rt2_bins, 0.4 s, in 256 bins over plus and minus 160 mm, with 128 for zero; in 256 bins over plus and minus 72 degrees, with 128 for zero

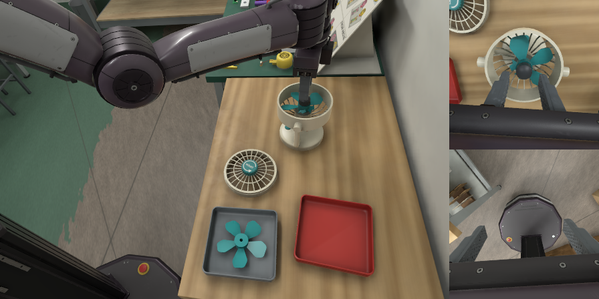R 375 21 935, 0 0 -100, 0 -100 0, 110. L 292 717 970, 0 0 -100, -34 94 0, 41. Base. Camera 518 230 1436, -46 41 -79, 78 61 -14

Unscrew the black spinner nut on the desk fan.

0 128 128 128 128 128 128 0 128 128 108 128 128 105 160 128 128 128
